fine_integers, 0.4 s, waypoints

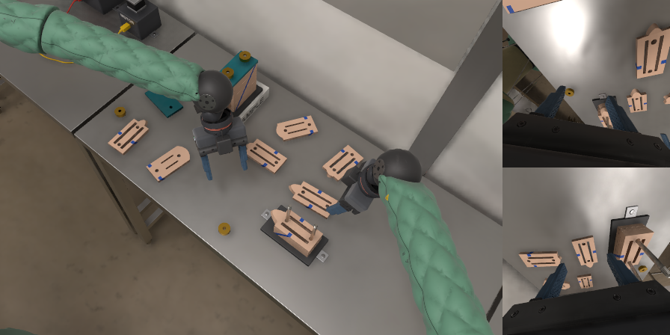R 814 -210 959, -4 37 -93, -99 -12 0, 75. L 694 35 964, -19 -33 -93, 85 -52 0, 75. Camera 332 -326 1879, 38 30 -87, 64 -77 2
81369,-21008,95868,-21389,18972,4118,7496,69389,3512,96413,25361,14186,-4969,7494

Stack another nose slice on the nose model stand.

81626,-19490,93206,-21363,18960,4095,7496,68503,18515,96698,28964,7588,-5590,7494
